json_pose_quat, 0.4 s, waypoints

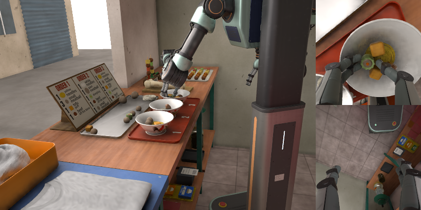R 389 -223 917, 0 0 -100, 0 100 0, 126, tips 0 -75 146, 12 74 147, -12 74 147. L 364 356 901, 0 0 -100, 41 -91 0, 32, tips 0 26 145, 12 -23 147, -12 -23 146. Base. Camera -1089 731 1380, 92 -19 -33, -22 -97 -5
{"right": {"position": [0.389, -0.223, 0.917], "rotation": [0.001, 0.000, -1.000, 0.000], "gripper": 0.126, "thumb": [0.000, -0.075, 0.146], "index": [0.012, 0.074, 0.147], "middle": [-0.012, 0.074, 0.147]}, "left": {"position": [0.364, 0.356, 0.901], "rotation": [0.001, -0.978, -0.209, -0.001], "gripper": 0.032, "thumb": [0.000, 0.026, 0.145], "index": [0.012, -0.023, 0.147], "middle": [-0.012, -0.023, 0.146]}, "base": [0.000, 0.000, 0.000]}

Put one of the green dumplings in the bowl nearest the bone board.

{"left": {"position": [0.363, 0.363, 0.920], "rotation": [0.001, -0.980, -0.201, -0.001], "gripper": 0.037, "thumb": [0.000, 0.028, 0.145], "index": [0.012, -0.030, 0.147], "middle": [-0.012, -0.026, 0.146]}}
